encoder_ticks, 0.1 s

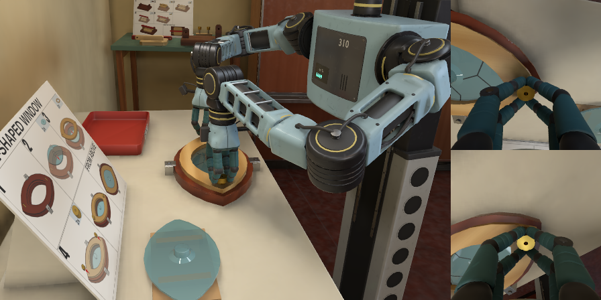R joints 49 71 -57 132 76 -93 -166, 356 -249 59, 0 0 -100, -73 -68 0, 0, tips 19 -8 131, 19 8 131, -19 7 130, -19 -7 131. L joints 63 23 -72 106 -112 103 164, 406 32 59, 0 0 -100, 5 100 0, 0, tips 19 7 131, 19 -7 131, -19 -8 131, -19 7 130. Torso joints 665. Base. Camera 686 822 493, -31 -86 -40, -94 33 3
2603,2857,1396,3549,2916,990,156,0,19,-8,131,19,8,131,-19,7,130,-19,-7,131,2768,2306,1231,3251,772,3221,3912,0,19,7,131,19,-7,131,-19,-8,131,-19,7,130,665,0,0,2048

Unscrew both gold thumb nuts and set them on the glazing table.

2600,2859,1398,3552,2917,990,197,0,19,-9,131,19,7,130,-19,6,130,-19,-6,130,2773,2308,1226,3256,771,3217,3877,0,18,7,130,19,-6,130,-19,-7,130,-19,7,129,665,0,0,2048
